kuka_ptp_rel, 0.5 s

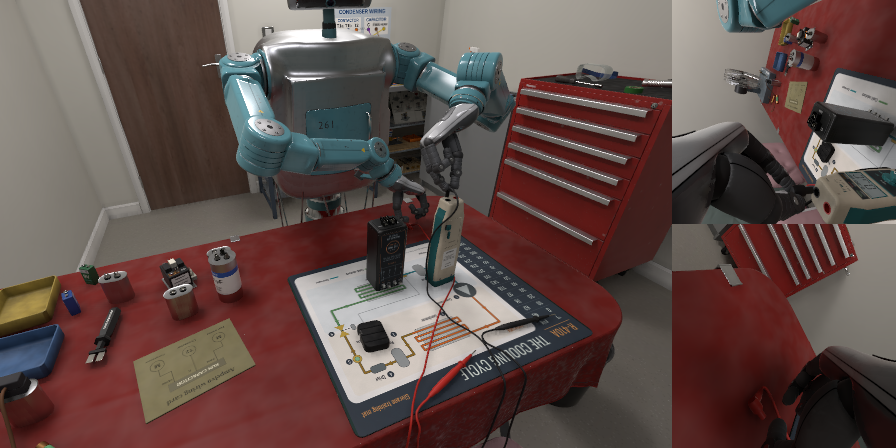R joints 85 11 -108 110 32 -49 27, 387 100 27, 34 -1 -94, 3 100 0, 10, tips 18 29 107, 18 64 108, 6 44 74. L joints 78 23 -54 96 68 -70 -44, 586 17 234, 53 -5 -85, 7 100 -1, 0, tips 16 -37 124, 16 -57 125, 7 -45 63. Torso joints 236. Base. Camera 1031 -409 494, -79 35 -51, 42 91 -3

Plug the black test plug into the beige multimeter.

L: PTP_REL {A1 -0.71, A2 0.06, A3 0.64, A4 -1.33, A5 1.61, A6 0.55, A7 -1.02}
